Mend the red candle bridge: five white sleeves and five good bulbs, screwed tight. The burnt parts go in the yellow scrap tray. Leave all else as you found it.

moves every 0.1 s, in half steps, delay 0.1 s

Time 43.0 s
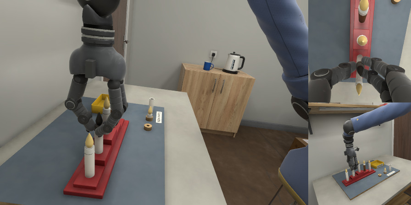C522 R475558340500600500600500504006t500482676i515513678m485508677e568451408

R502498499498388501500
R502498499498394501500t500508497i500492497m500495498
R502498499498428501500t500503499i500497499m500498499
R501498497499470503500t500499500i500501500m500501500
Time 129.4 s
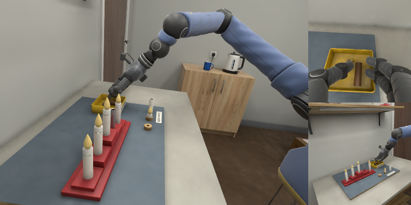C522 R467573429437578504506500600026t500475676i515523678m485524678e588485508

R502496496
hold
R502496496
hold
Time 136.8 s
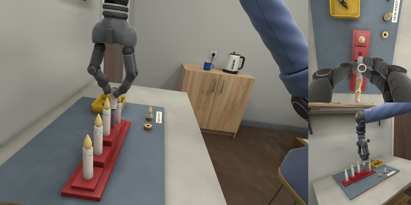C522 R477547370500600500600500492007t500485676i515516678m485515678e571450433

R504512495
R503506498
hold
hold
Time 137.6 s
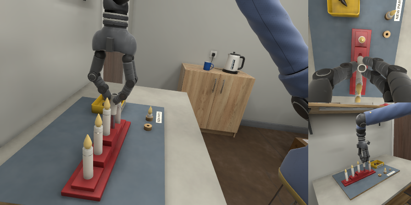C522 R477553369500600500600500493007t500485676i515516678m485515678e569453435

R499542498
R502538499e483520507
R502532499t500505498i500495498m500496499e487516505
R502516499t500502499i500498499m500499499
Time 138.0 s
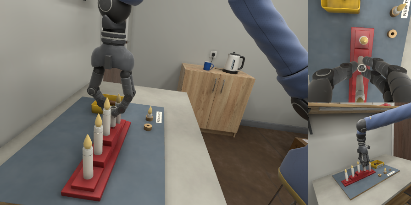C522 R477562370500600500600500492007t500485676i515516678m485515678e566456437

Rt500499500i500501500m500501500
Rt500498500i500503500m500502500
Rt500497500i500504500m500503500
Rt500496500i500505500m500505500
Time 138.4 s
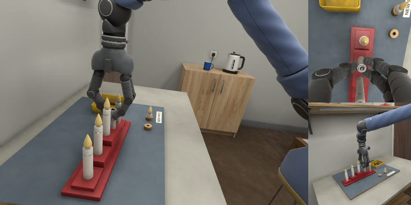C522 R477563370500600500600500492012t500483677i515519678m485517678e566457437

R502498496t500492500i500507500m500508500
Ri500504500m500506500
hold
hold
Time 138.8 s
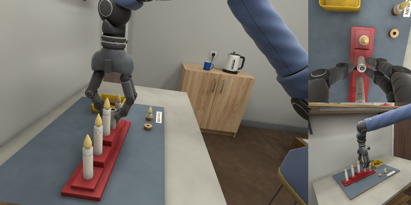C522 R477563369500600500600500492026t500475677i515524678m485524678e566457437

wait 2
R502472499
R503444501
R512422509501490502500
R522416522500478500500
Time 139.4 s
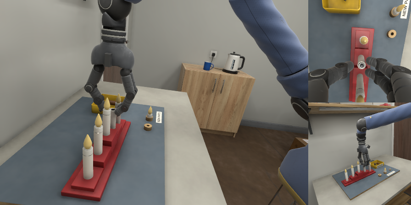C522 R477556370500600500600500493026t500475677i515524678m485524678e570452436

R541442548500456500500
R558476568500434500500e551472561
R565494580502424499500e548484579
R565502580502424499500e547490581
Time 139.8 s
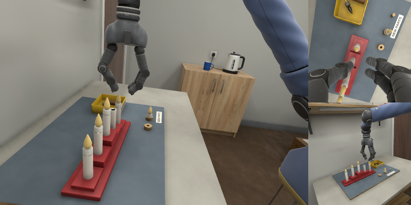C522 R485546380499600500597501525026t500475677i515524678m485524678e579446444

R564516576500426500500e537508589
R561532571502430499500e530522591
R553550564502438499500e511540591
R544560553502446499500e502542580
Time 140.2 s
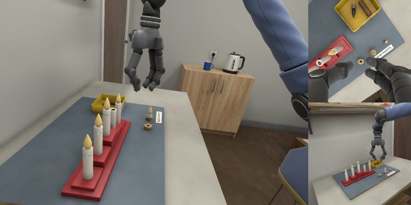C522 R500551399499600500564501577026t500475677i515524678m485524678e589449469

R529560534502464499500e497532550
R515546514500484500500e493522525
R505524501
hold
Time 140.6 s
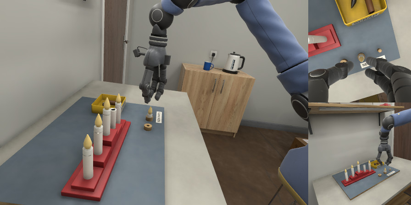C522 R505563406499600500545500589026t500475677i515524678m485524678e589453476

hold
R503514498
R503536498
R503548498e465546523
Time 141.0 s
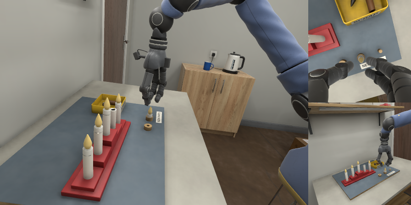C522 R506566406500600500545500589026t500475677i515524678m485524678e588456478

R503550498t500503500i500497500m500497500e460556527
R502546499t500503499i500499500m500498500
R501534497500500500500t500502500i500498500m500498500
R502516496t500503499m500498500
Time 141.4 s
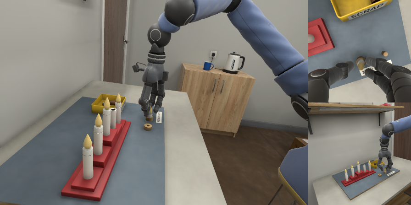C522 R505577406500600500545500589023t500477676i515522678m485522678e582463482

R503504498t500506498i500496499m500496499
Rt500501500i500499500m500499500
Rt500503499i500498499m500497499
Rt500502502i500497501m500497501
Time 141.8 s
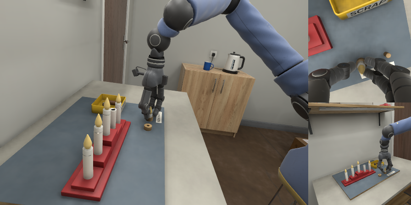C522 R506579406500600500545500589017t500481675i515520677m485520677e581464482

Rt500502501
Rt500502501i500497501m500497501
Rt500504500i500495500m500495500
Rt500505500i500495500m500494500
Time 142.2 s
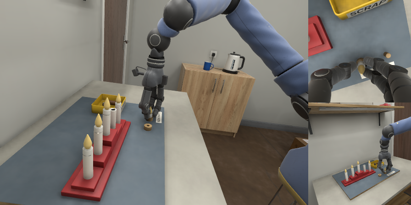C522 R506579406500600500545500589012t500483676i515517678m485517679e581464482

Rt500499500i500498500m500499499
Rt500504498i500497498m500496498
Rt500508496i500493497m500492496
Rt500510496i500492497m500491497
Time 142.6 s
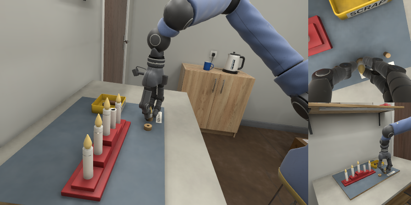C522 R506579406500600500545500589009t500484676i515516678m485516679e581464482

Rt500509496i500491496m500490496
Rt500509496
Rm500489496
Rt500508497
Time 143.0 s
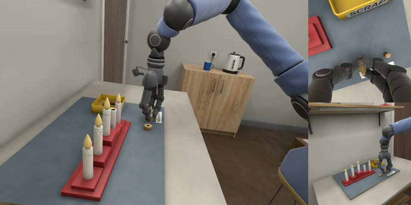C522 R506579406500600500545500589007t500486675i515516678m485516678e581464482

Ri500490497
R501494497
R501478497
R500456496
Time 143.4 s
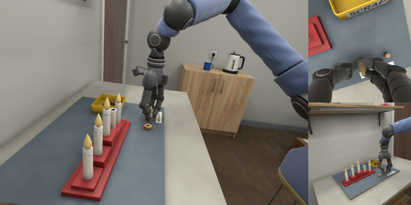C522 R506578406500600500545500589006t500486676i515515678m485515678e582464482

R495430487t500507498i500492497m500492497
R489412481t500505498i500494498m500494498e513462467
R484404472e513456454
R481404467e509458447
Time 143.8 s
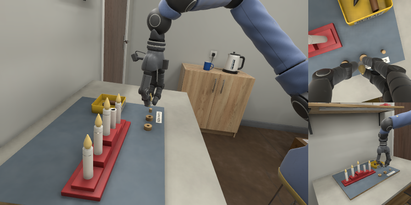C522 R503560402500600500545500589007t500485676i515515678m485514678e585455475

R477404465t500508497i500493497m500494497
R473408460m500493497
R464422449m500494497e490464418
R456438435t500509496m500493497e491458392
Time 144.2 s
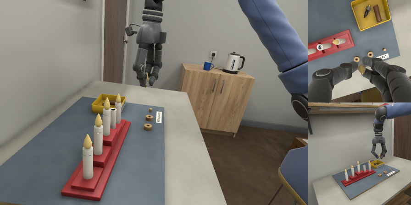C522 R498543395500600500545500589007t500485676i515515678m485514678e587449465

R446460422t500510496i500492497m500492497e478472386
R441478418
R440494419
R445504425
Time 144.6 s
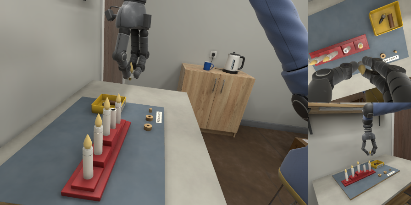C522 R483535376500600500545500589006t500486676i515515678m485514678e580443436

R464518445
R483528471
R495520491
Rt500506498i500494498m500495499
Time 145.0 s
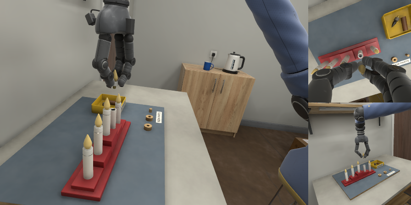C522 R477540369500600500545500589006t500486676i515515678m485514678e574447429

hold
R502498496m500495498
hold
hold
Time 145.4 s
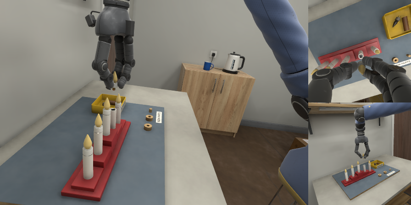C522 R477540369500600500545500589007t500485676i515515678m485514678e574447430

hold
R502498499
hold
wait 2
R503516498
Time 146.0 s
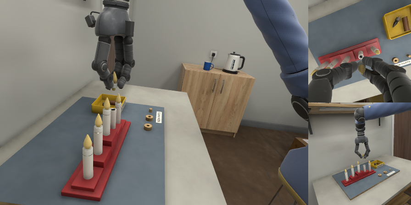C522 R477540369500600500545500589007t500485676i515515678m485514678e574447430

R503536498
R503548498
R503548498
R503540498
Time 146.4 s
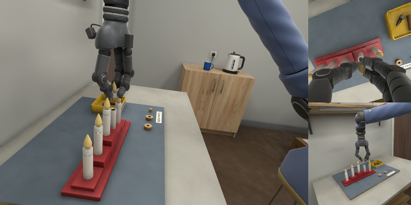C522 R478550369500600500545500589007t500485676i515515678m485514678e570451434

R502530499
R503520498500500500500
R503516498
R501508497
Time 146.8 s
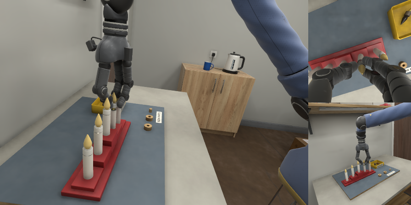C522 R478556369500600500545500589007t500485676i515515678m485514678e568454436

hold
Rt500508497i500493497
Rt500509496m500494498
R502498499500508500500t500510496i500492497m500493498
R500498500500542500500
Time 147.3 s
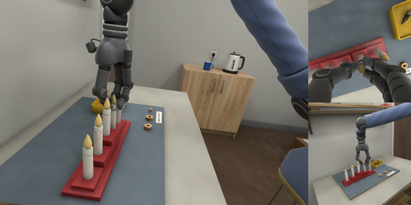C522 R477557369500600500545500589006t500485676i515514678m485514678e567454436

R500498500500580500500i500492497e479524512
R498498501500598500500m500493497
R501500502500602500500
R501498502500600500500
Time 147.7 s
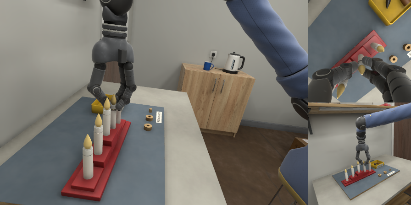C522 R477557369500600500583500556006t500486676i515514678m485514678e564458439

R501498502502596499500e481526507
R501498502502596499500
R503498501500596500500
R504498502500596500500e484526512
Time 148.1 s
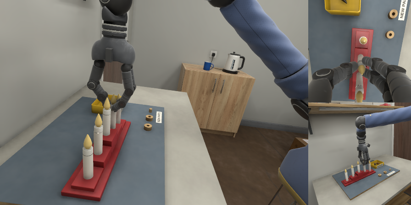C522 R477557370500600500597500475006t500485676i515514677m485514678e560466443

R504498502500594500500
R504498500502592499500t500509496e490514503
R504498500502572499500t500504498i500496499m500497499e498500497
R503498498500538500500t500499500i500501500m500501500e503492494
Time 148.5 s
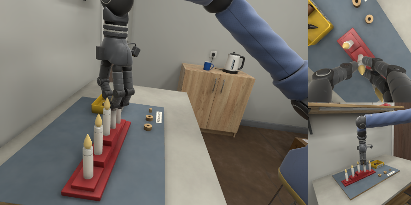C522 R477557371500600500564500423006t500486676i515514677m485514678e558468445

R502498496500490500500t500498500i500502500m500502500
R501500497500438500500t500497500i500503500m500503500
R500500496500408500500t500497500i500504500m500504500e509482483
R501498495500402500500t500495500i500505500m500505500
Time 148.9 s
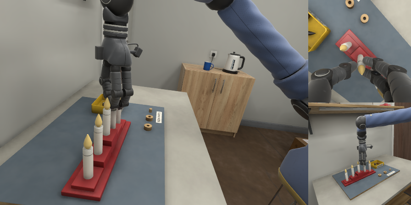C522 R477557371500600500574500433012t500482676i515517678m485517678e561464442

R501496495501402502500m500504500
R501500495501402502500i500502500e513480483
R501498495498402501500
R504498495498400501500
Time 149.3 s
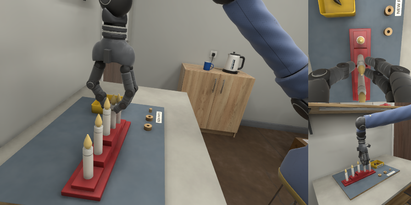C522 R477558370500600501600500502020t500478676i515521678m485521678e564458439

R504498495500398500500e517474477
R504498495500398500500t500504500i500496500m500496500
R503496494500398500500
R503496498498414501500t500504500i500496500m500496500
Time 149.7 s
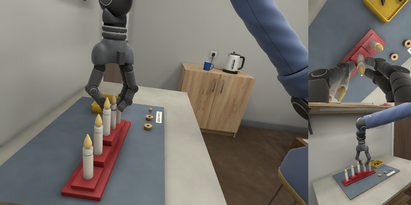C522 R477558369501600500570499572017t500480676i515520678m485520678e569452433

R503498498498454501500t500504500i500496500m500495500
Rt500504500i500496500
Rt500504500i500499500m500495500
Rt500501500i500499500m500499500
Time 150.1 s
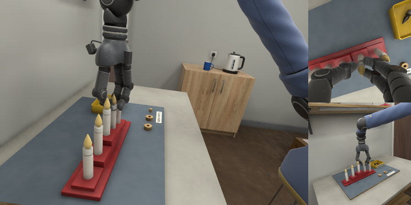C522 R478557369500600500545500589010t500483677i515516678m485515678e570451433

R502498499501516502500t500505498i500496498m500496498
R502498499501558502500t500507496i500493497m500494497
R500498500500592500500t500507497
R498498501500602500500t500508497i500493498m500494498
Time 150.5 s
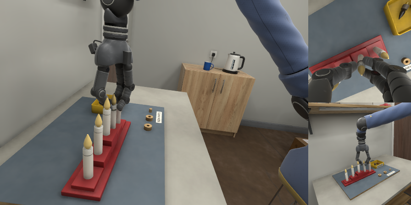C522 R477558369500600500569500572007t500485676i515515678m485514677e567454436

R500496500502600499500t500510497i500492498m500493498
R501496502502600499500t500511496i500491497m500492497
R503496501500600500500
R503498501500600500500e480530514
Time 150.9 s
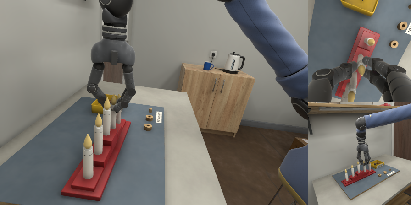C522 R477558370500600501599500513006t500485676i515515678m485513677e563459439

R503496501500598500500
R504496500500596500500
R504496500500596500500
R504496500500586500500t500507497i500494498m500496498e486518504
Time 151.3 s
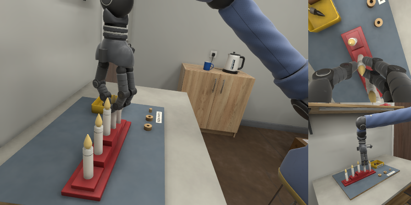C522 R477558370500600500575500434006t500485676i515515678m485513677e559467445

R502496499502554499500t500502500i500499500m500499500e496502493
R502496496500510500500t500499500i500501500m500501500
R500496496500456500500t500497500i500502500m500502500e506488487
R501498497500418500500t500497500i500503500m500504500
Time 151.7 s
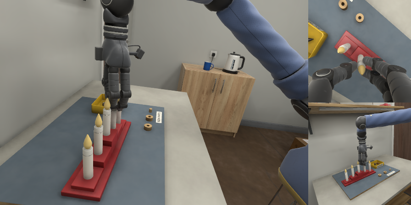C522 R477558370500600500556500417009t500484677i515516678m485514678e560465443

R501498495500404500500t500495500i500504500m500505500e512480481
R501498497500402500500i500504500m500505500
R500498496500402500500t500497500i500502500
R501496495500402500500t500498500e514476480
